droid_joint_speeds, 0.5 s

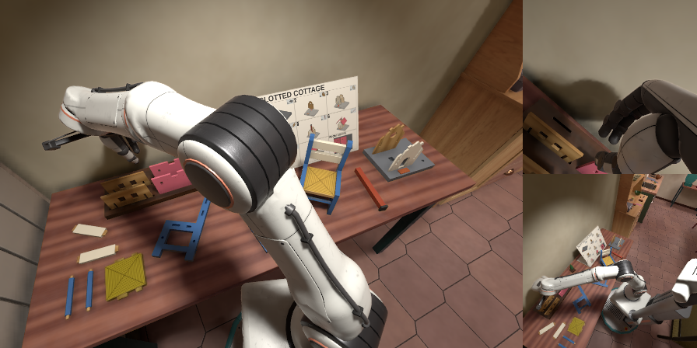R joints -49 28 82 -45 47 34, 581 509 181, 5 -7 -100, 93 37 2, 22, tips 21 45 177, 33 88 179, 9 88 179, -14 57 94, -30 55 84. Torso joints 485. Base. Camera 17 151 726, 63 -7 -78, -10 -99 0

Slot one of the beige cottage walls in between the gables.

[-0.21, 0.32, -0.32, -0.27, 0.21, 0.35, 0.84, 0.000, 0.000, 0.000, 0.000, 0.000, 0.000, 0.000, 0.000, 0.000, 0.000, 0.000, 0.000, 0.000, 0.000, 0.000, 0.000, 0.000, 0.000, 0.000]
